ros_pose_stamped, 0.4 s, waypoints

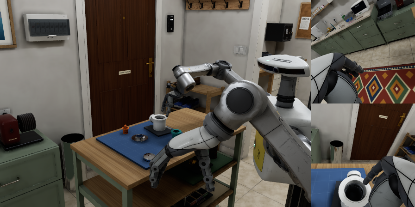R 577 -340 1001, 30 16 -94, 42 -91 -2, 46, tips 12 8 134, 16 93 135, 7 47 71, -11 45 63. L 382 552 1156, 0 0 -100, -100 0 0, 104, tips 9 10 133, 25 -112 135, 7 -113 135, -11 -113 131. Camera 342 1088 1511, 19 -93 -30, -98 -20 2
right_pose: {position: {x: 0.5772, y: -0.3398, z: 1.0011}, orientation: {x: -0.962, y: -0.209, z: -0.166, w: 0.048}}
right_gripper: {position: 0.0458}
right_thumb: {thumb_x: 0.0116, thumb_y: 0.0079, thumb_z: 0.1343}
right_index: {index_x: 0.0157, index_y: 0.0927, index_z: 0.1353}
right_middle: {middle_x: 0.0067, middle_y: 0.0472, middle_z: 0.0714}
right_ring: {ring_x: -0.0106, ring_y: 0.0455, ring_z: 0.0630}
left_pose: {position: {x: 0.3820, y: 0.5516, z: 1.1564}, orientation: {x: -0.707, y: 0.707, z: 0.000, w: 0.000}}
left_gripper: {position: 0.1037}
left_thumb: {thumb_x: 0.0088, thumb_y: 0.0099, thumb_z: 0.1331}
left_index: {index_x: 0.0249, index_y: -0.1125, index_z: 0.1348}
left_middle: {middle_x: 0.0065, middle_y: -0.1126, middle_z: 0.1353}
left_ring: {ring_x: -0.0113, ring_y: -0.1132, ring_z: 0.1313}

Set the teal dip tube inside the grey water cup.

right_pose: {position: {x: 0.4999, y: -0.2837, z: 0.9967}, orientation: {x: -0.984, y: -0.090, z: -0.155, w: 0.018}}
right_gripper: {position: 0.0613}
right_thumb: {thumb_x: 0.0096, thumb_y: -0.0021, thumb_z: 0.1333}
right_index: {index_x: 0.0157, index_y: 0.1037, index_z: 0.1353}
right_middle: {middle_x: 0.0067, middle_y: 0.0473, middle_z: 0.0802}
right_ring: {ring_x: -0.0106, ring_y: 0.0435, ring_z: 0.0700}
left_pose: {position: {x: 0.3824, y: 0.5519, z: 1.1561}, orientation: {x: -0.707, y: 0.707, z: 0.000, w: 0.000}}
